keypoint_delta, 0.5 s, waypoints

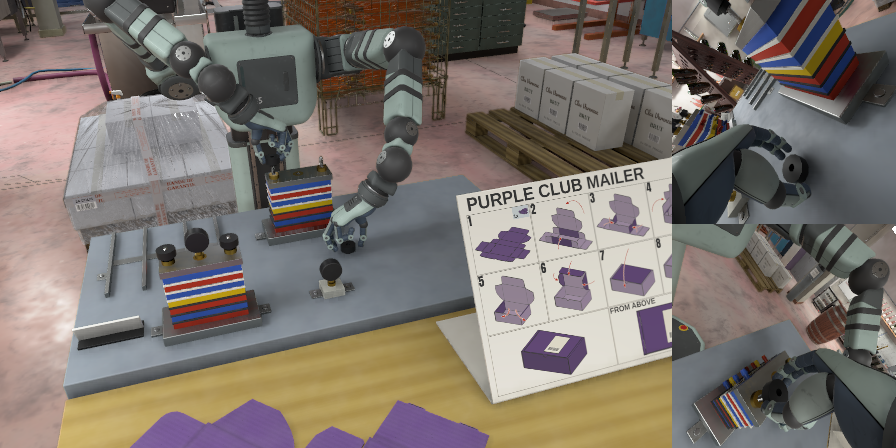R -156 459 1107, 0 100 1, 90 0 44, 24, tips 13 20 105, 21 55 106, 6 57 105, -9 36 47. L -3 627 1017, 0 100 0, 99 0 15, 43, tips 13 -11 105, 20 -67 105, 5 -67 105, -8 -33 55. Base. Camera 648, -2 49 87, 100 4 0

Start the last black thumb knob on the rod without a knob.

R500504500513499506486499493t501515497i498492498m500493497r500500500 L500503500504499500495499499t500500500i500500500m500500500r500500500 B500500500
